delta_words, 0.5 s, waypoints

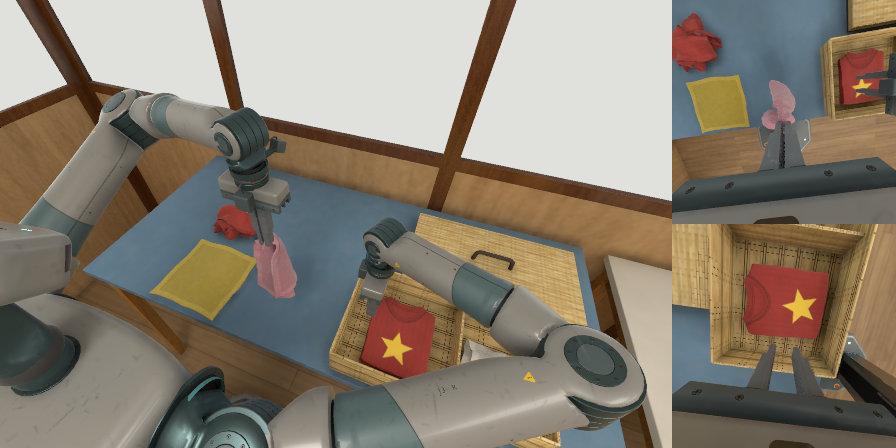R 102 711 391, 0 100 0, -38 0 -93, 30. L -154 520 451, 0 100 -1, 93 0 -38, 4. Base. Camera 1658, 1 72 69, 100 -1 0

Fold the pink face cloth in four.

L right 0 close 4 B500500500
